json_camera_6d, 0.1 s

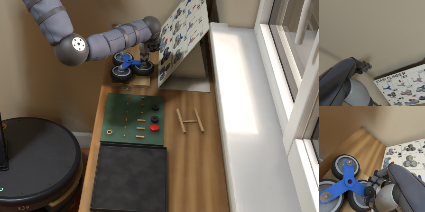R -55 -171 1770, -8 77 63, 6 -62 78, 17, tips 14 30 124, 25 62 125, 6 62 125, -10 43 56, -22 42 51. L 62 -645 1608, -8 78 63, -97 9 -24, 96, tips 15 12 123, 21 -106 124, 4 -106 125, -13 -107 122, -28 -104 102. Camera 1815, 8 -78 -63
{"right": {"position": [-0.055, -0.171, 1.770], "rotation": [-0.995, -0.101, -0.009, 0.056, -0.625, 0.779], "gripper": 0.017, "thumb": [0.014, 0.030, 0.124], "index": [0.025, 0.062, 0.125], "middle": [0.006, 0.062, 0.125], "ring": [-0.010, 0.043, 0.056], "little": [-0.022, 0.042, 0.051]}, "left": {"position": [0.062, -0.645, 1.608], "rotation": [0.242, 0.625, -0.742, -0.967, 0.093, -0.237], "gripper": 0.096, "thumb": [0.015, 0.012, 0.123], "index": [0.021, -0.106, 0.124], "middle": [0.004, -0.106, 0.125], "ring": [-0.013, -0.107, 0.122], "little": [-0.028, -0.104, 0.102]}}

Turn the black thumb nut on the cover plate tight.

{"right": {"position": [-0.055, -0.171, 1.771], "rotation": [-0.972, -0.202, 0.119, 0.220, -0.601, 0.769], "gripper": 0.002, "thumb": [0.021, 0.060, 0.112], "index": [0.021, 0.047, 0.120], "middle": [0.006, 0.048, 0.119], "ring": [-0.010, 0.043, 0.056], "little": [-0.022, 0.042, 0.051]}, "left": {"position": [0.062, -0.645, 1.608], "rotation": [0.242, 0.625, -0.742, -0.967, 0.093, -0.237], "gripper": 0.096, "thumb": [0.015, 0.012, 0.123], "index": [0.021, -0.106, 0.124], "middle": [0.004, -0.106, 0.125], "ring": [-0.013, -0.107, 0.122], "little": [-0.028, -0.104, 0.102]}}
